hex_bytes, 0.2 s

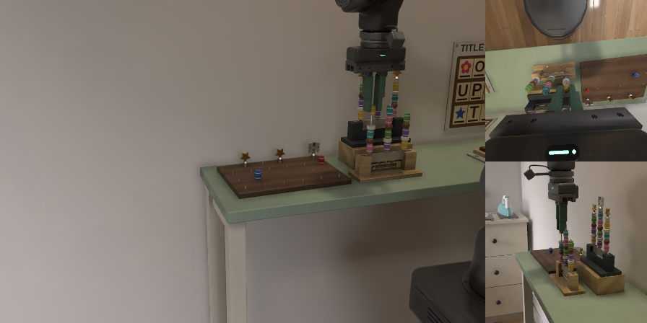R 268 261 1107, 0 100 0, -96 0 -27, 12. Camera 1262, 0 33 95, 100 1 0

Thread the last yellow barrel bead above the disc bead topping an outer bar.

800800800800800800EB8
